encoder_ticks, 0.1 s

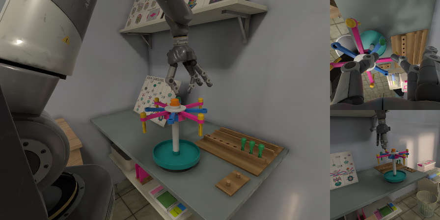R joints 54 23 23 89 -35 80 20, 519 -345 289, 2 -6 -100, 34 -94 6, 32, tips 0 -29 175, 30 111 168, 0 26 178, -30 115 164. Torso joints 696. Base. Camera -177 -198 444, 94 -9 -33, -11 -99 -4
2658,2308,2312,3063,1654,2955,2272,32,0,-29,175,30,111,168,0,26,178,-30,115,164,696,0,0,2048

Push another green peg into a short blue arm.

2711,2272,2304,3091,1660,2965,2150,32,0,-29,175,30,118,163,0,26,178,-30,124,158,696,0,0,2048
